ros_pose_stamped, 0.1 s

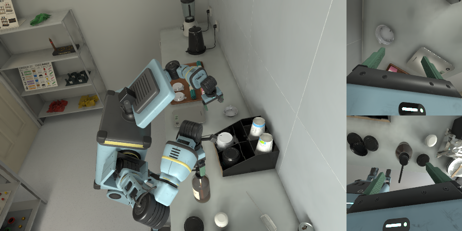R 377 -280 308, 0 -1 -100, 35 -94 1, 110. L 549 219 170, 17 22 -96, -94 -26 -22, 98. Base. Camera 368 -860 1165, -6 72 -69, 99 -7 -15
right_pose: {position: {x: 0.3765, y: -0.2802, z: 0.3085}, orientation: {x: 0.984, y: 0.177, z: -0.001, w: 0.004}}
right_gripper: {position: 0.1096}
left_pose: {position: {x: 0.5495, y: 0.2189, z: 0.1705}, orientation: {x: -0.795, y: 0.591, z: -0.003, w: 0.137}}
left_gripper: {position: 0.0981}
base: {forward: 0.0000, left: 0.0000, turn_left: 0.000}

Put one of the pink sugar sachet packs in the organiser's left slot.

right_pose: {position: {x: 0.3767, y: -0.2801, z: 0.3084}, orientation: {x: 0.984, y: 0.177, z: -0.001, w: 0.004}}
left_pose: {position: {x: 0.5439, y: 0.2745, z: 0.1734}, orientation: {x: -0.869, y: 0.473, z: -0.019, w: 0.147}}
left_gripper: {position: 0.0951}
base: {forward: -0.0001, left: 0.0001, turn_left: 0.000}
